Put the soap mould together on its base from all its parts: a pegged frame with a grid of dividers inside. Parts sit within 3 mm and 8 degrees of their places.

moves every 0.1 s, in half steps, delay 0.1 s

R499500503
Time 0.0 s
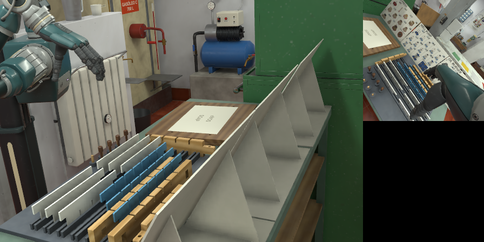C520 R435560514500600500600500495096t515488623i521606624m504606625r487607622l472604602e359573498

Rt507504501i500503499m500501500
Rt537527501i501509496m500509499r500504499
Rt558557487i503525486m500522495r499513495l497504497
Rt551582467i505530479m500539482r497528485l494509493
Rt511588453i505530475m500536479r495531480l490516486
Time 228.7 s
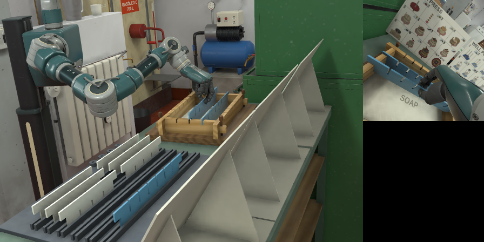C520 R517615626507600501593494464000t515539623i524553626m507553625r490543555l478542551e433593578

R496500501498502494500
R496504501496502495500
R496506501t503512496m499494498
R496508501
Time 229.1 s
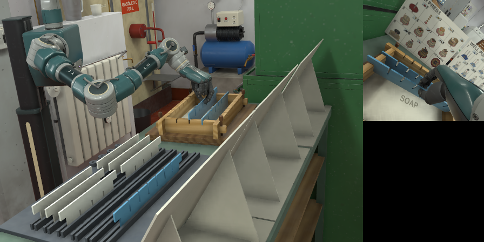C520 R517615625510600500593491463000t515539623i524553626m507553625r490543555l478542551e432593578

R499508503
R499508503
R499508503
R499508503
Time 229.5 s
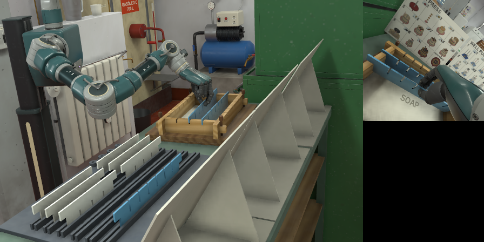C520 R517617625510599499592491463000t515539624i524553626m507553626r490543555l478542551e432594578

R499510503
R499510503
R499508503
hold
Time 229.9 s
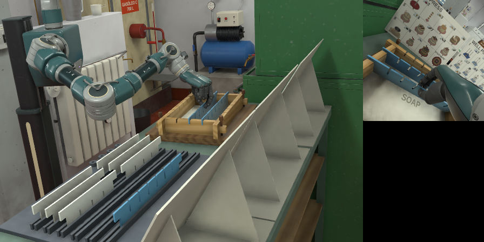C520 R517619625510599499592490463000t516539624i524553626m507553626r490543555l478542551e431595578

R499498503
hold
hold
hold
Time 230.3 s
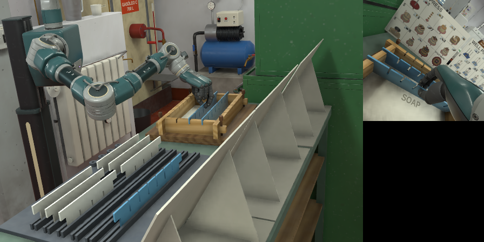C520 R517619625510599499592491463000t516538624i524553626m507553625r490543555l478542551e431595578

hold
hold
R496500501t501507498i499496498m500497498
Rt500501500i500499500m500499500
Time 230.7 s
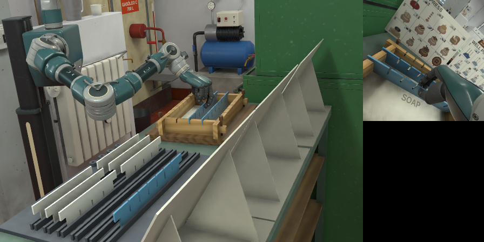C520 R517619625510600499592491463000t516538624i524553626m507553625r490543555l478542551e431595578

Rt500499500i500501500m500501500
Rt500498500i500502500m500502500
Rt500498500i500502500m500502500
R499498503t500497500i500503500m500503500
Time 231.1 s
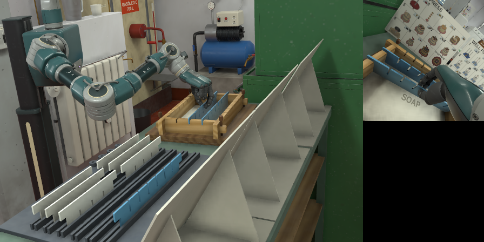C520 R516620625510600499592491463003t515536624i524554626m507555626r490543555l478542551e431595578

Rt500497500i500504500m500504500r500500501l500500501
Rt500498500i500505500m500505500r500499504l500498504
Rr500497505l500499503
Ri500502500r500498506l500499504
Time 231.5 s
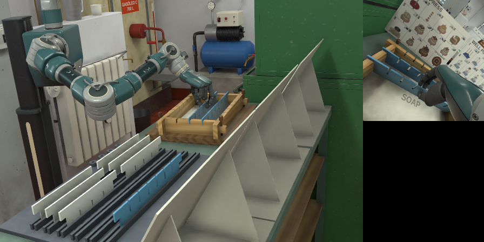C520 R517619625510600499592491463011t515534624i524559626m507560626r490542558l478541553e431595578

hold
Rl501498504
R498486501r500500502
R496460501r500500502l501499503
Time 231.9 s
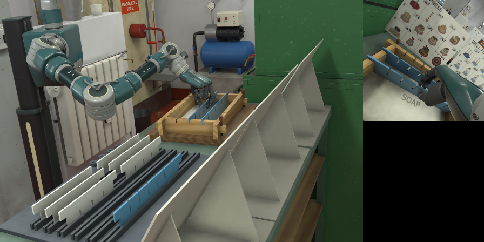C520 R517619625510600499592491463012t515533624i524560626m507561626r490540563l478540557e431595578

R491440484r500500502
R482438449501500502500r500500502
R473452414501502502500l500500501
R467470395501502502500
